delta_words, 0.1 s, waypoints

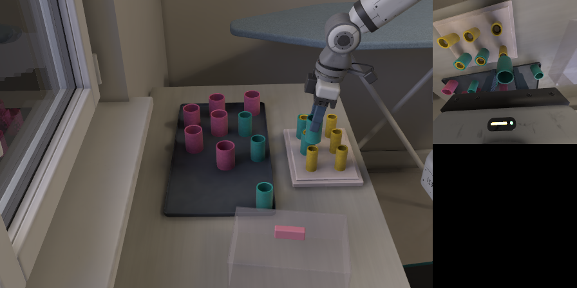R 207 656 1024, -18 98 2, -13 0 -99, 36. Camera 821, -2 57 82, 100 4 0

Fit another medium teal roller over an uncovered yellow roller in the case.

R right 2 down 3 away 2 tipaway 0 close 3
